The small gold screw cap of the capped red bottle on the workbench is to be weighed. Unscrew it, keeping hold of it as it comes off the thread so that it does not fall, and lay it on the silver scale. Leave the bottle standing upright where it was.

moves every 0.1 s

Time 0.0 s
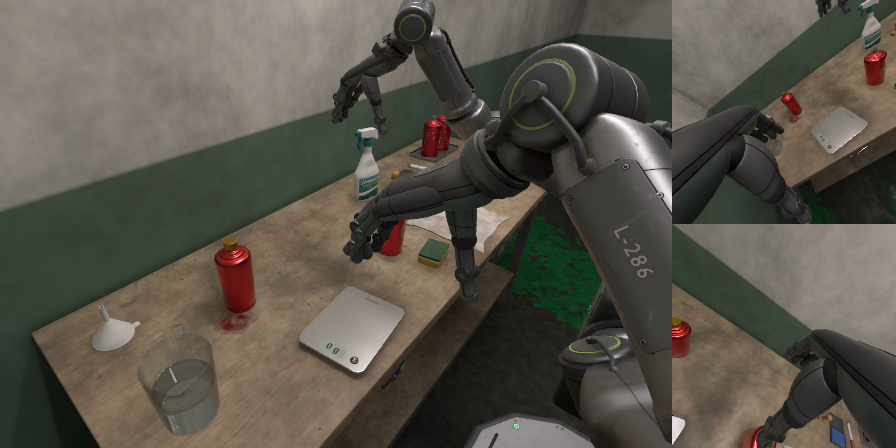C532 R511567472500600500425500566114t518487647i525624648m505625649r485625645l467623622e589574462 L522573344500600500575500434114t518513647i525376648m505376649r485375645l467377622e558567257

R502499500 L502499500
R502498500 L502497500
R502494500e500494498 L502493500e497496501
R503488500e500489499 L502487500e497490501
R503481500e500482499 L502481501e495484501
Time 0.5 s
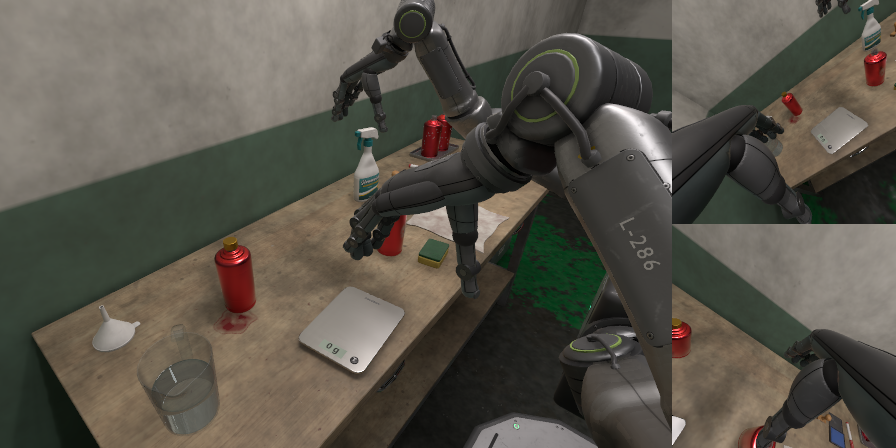C532 R510566472500600500425500566114t518487647i525624648m505625649r485625645l467623622e589573461 L522572343500600500575500434114t518513647i525376648m505376649r485375645l467377622e559565257

R503475500e500475498 L502475501e497477501
R502469500e502468496 L502469501e503470501
R502465500e503462495 L502465500e507465502
R502466500e502465496 L502466500e504467501
R503467500e502466497 L502467500e501469501
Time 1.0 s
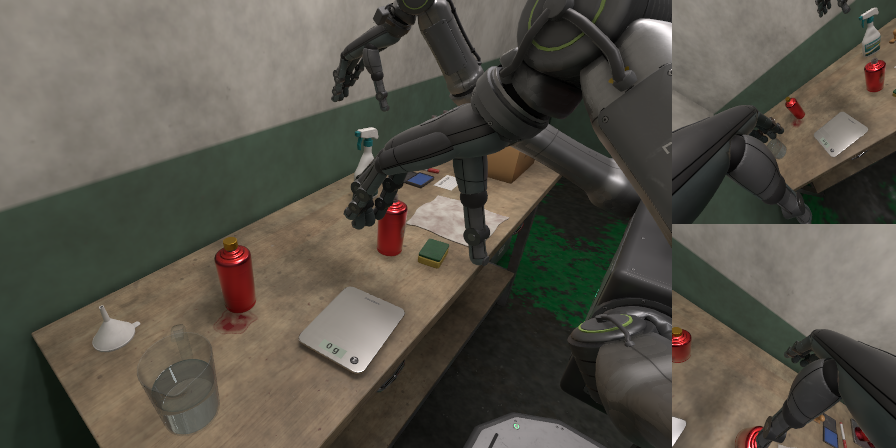C532 R511553472500600500425500566114t518487647i525624648m505625649r485625645l467623622e590561461 L522559343500600500575500434114t518513647i525376648m505376649r485375645l467377622e561553258

R502470500e500470498 L501469500e498472501
R501471500e500470498 L501470500e498472501
R502472500e500472499 L502472500e496474500
R503471500e500471498 L502471500e497473500
R503472500e499473499 L502472500e495475500
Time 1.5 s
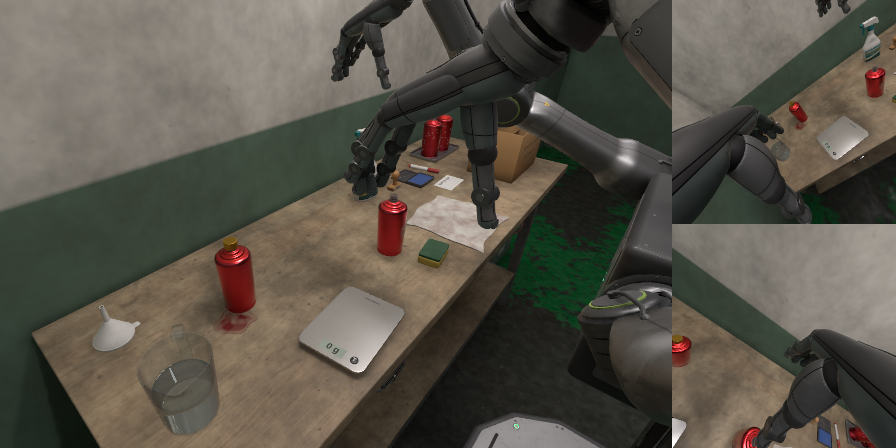C532 R510542472500600500425500566114t518487647i525624648m505625649r485625645l467623622e590549460 L522548343500600500575500434114t518513647i525376648m505376649r485375645l467377622e562541258

R502472500e500471498 L502471500e497473501
R502473500e499473499 L502472501e495475500
R502471500e500470498 L502470501e498472501
R503470500e500470498 L502470500e497472501
R503470500e500470498 L502470500e497473501
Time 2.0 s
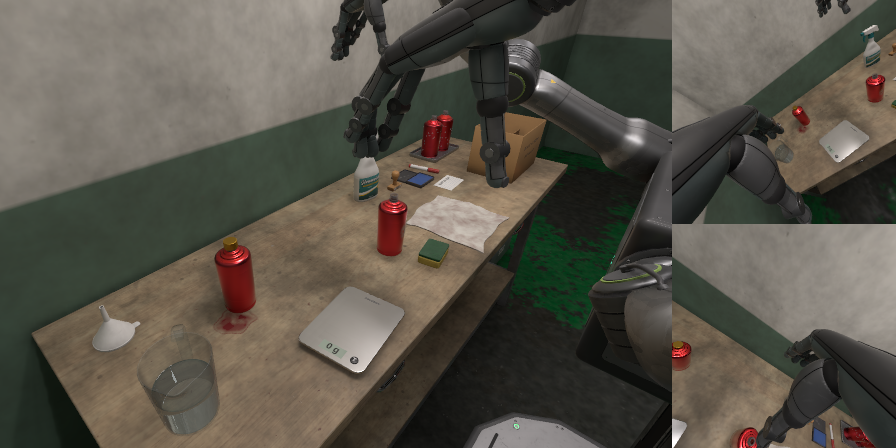C532 R510531472500600500425500566114t518487647i525624648m505625649r485625645l467623622e590538461 L522537344500600500575500434114t518513647i525376648m505376649r485375645l467377622e562529258

R503470500e500470498 L502470500e497473501
R502471500e500471498 L502471500e496473500
R502471500e500471498 L502471500e497473501
R502472500e500472499 L502472500e495475500
R503473500e499473499 L502472500e494475500
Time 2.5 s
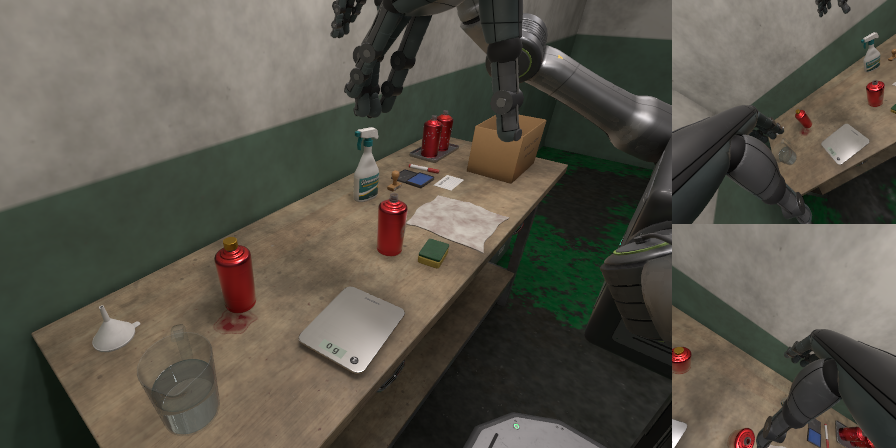C532 R510518472500600500425500566114t518487647i525624648m505625649r485625645l467623622e590526460 L522524343500600500575500434114t518513647i525376648m505376649r485375645l467377622e562518258

R503476500e498477501 L502475500e489479500
R503480500e497483502 L502479501e485485500
R502486500e497488501 L502486501e486491500
Le491496500
hold
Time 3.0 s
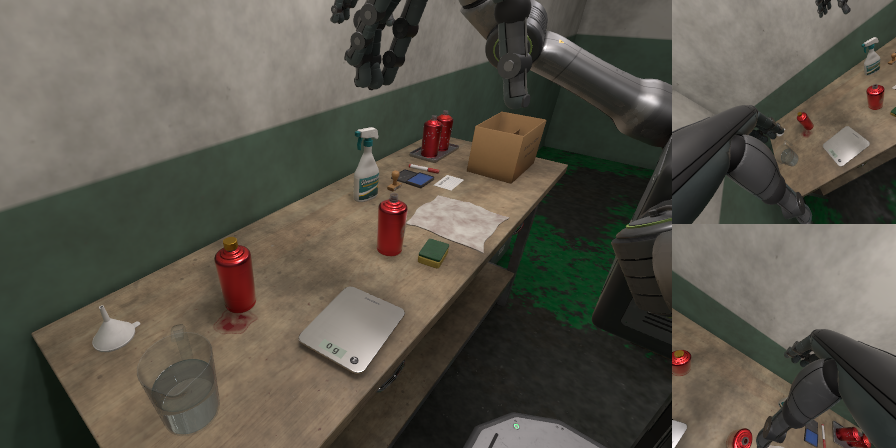C532 R510512472500600500425500566114t518487647i525624648m505625649r485625645l467623622e589520462 L522518344500600500575500434114t518513647i525376648m505376649r485375645l467377622e558512257

hold
hold
hold
hold
hold
hold
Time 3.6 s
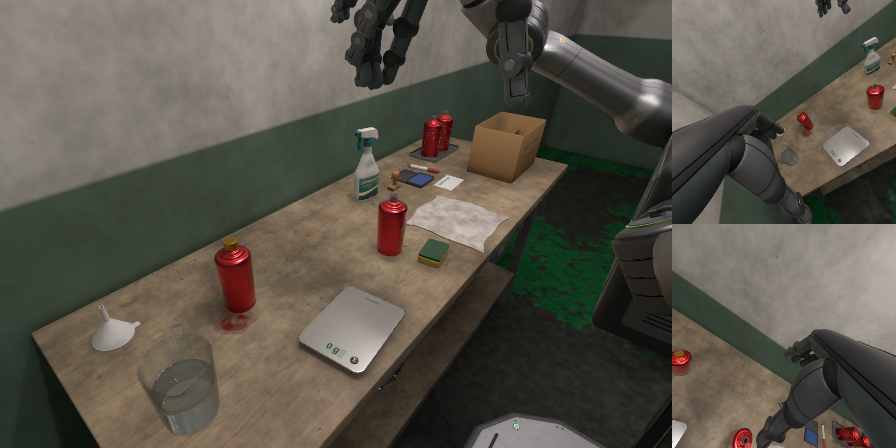C532 R510512472500600500425500566114t518487647i525624648m505625649r485625645l467623622e589519461 L522518344500600500575500434114t518513647i525376648m505376649r485375645l467377622e558512257

Li501500500m501500500r500518501l501505503
R503499500 Li502500500m502500500r500551490l502532507
Li503500500r502574457l508568490
Lm502500500r503557437l508570456
Lr502526447l505543445
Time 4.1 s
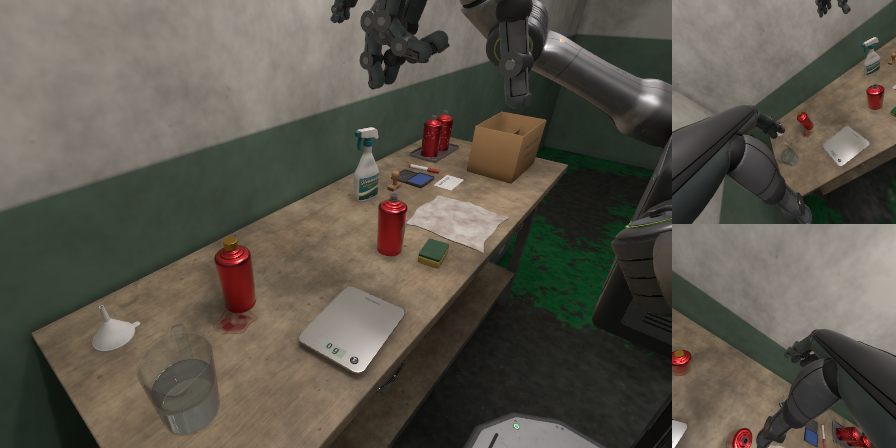C532 R510512472500600500425500566114t518487647i525624648m505625649r485625645l467623622e589519461 L522518344500600500575500434114t518513647i528376648m507376649r487453594l474453599e558511257

Lr501503474l501510459
hold
Rt500501500i500499500m500499500r500499500l500499500 Lt500499500i500503501m500501500r500499497l501498494
R502502501498500501500t500504501i500496501m500496500r500496500l500497502 L498502503501501501500t500496501i500507501m500504500
R502506503496499503500t500504501i500495501m500495500r500495500 L493506508501502502500t500493501i500510501m500508500r500500499
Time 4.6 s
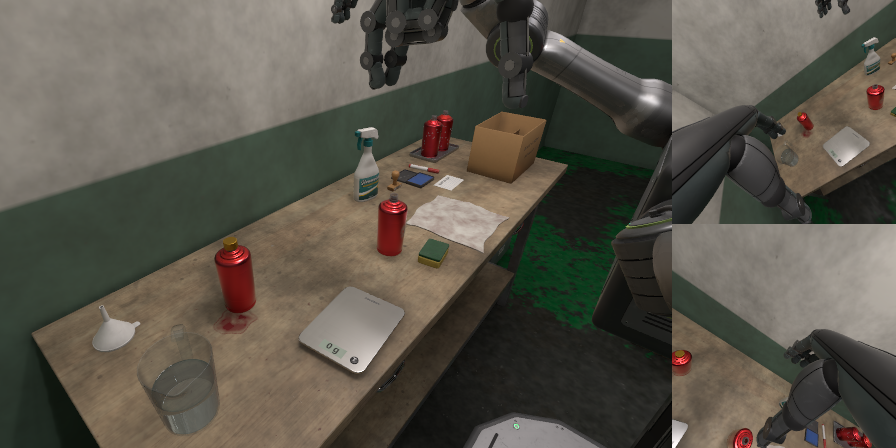C532 R510512472500600499425500566114t518490648i525621649m505622649r485623645l467621623e589519462 L521518344500600500575500434113t518511647i528381650m508378649r488452579l475453571e558512257

R500513506491498505500t500503501i500497501m501500500r500496500 L483513516502504504500t500490501i500511500m500510500
R497520509487497507500t500508502i500497501m500500501l500498501 L474520524503505505500t500489500i500510499m500511500
R496524511485496508500t500501500i500501500m500499500l500501499 L469524528504507506500t500489500i500510500m500511500
R495524510485496509500t500503501i500499500m500499500l500499500 L470524529503507506500t500489500i500510500m500511500e438541519
R496523509486496508500t500510502i500495501m500496500 L472522528503507506500t500489500i500510500m500511500e450533518
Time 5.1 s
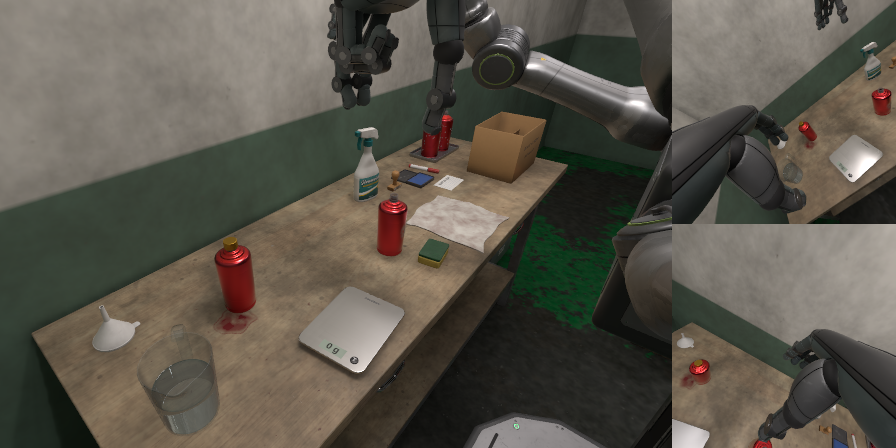C532 R508520474491598484422503563108t518494649i525619650m505620649r485620645l467620624e588532472 L511526352494600505570507429083t518495648i528396649m508393649r488452579l475453571e539523262

R497522507486497508500t500523503i500489502m500494500 L475521526502506505500t500489500i500504500m500511500e481512509
R500522507486497507500t500524502i500489502m500493500 L478520525502506505500t500497500i500504500m500505500e488509506
R498523508486497508500t500515500 L477521524502506505500t500497500i500503500m500504500e483514508
R496525510486497508500t500479497i500509498m500503500 L475523525502507505500t500498500i500502500e463532518
R493530512485496508500m500505500 L471527528502508505500t500501500m500501500e447549529
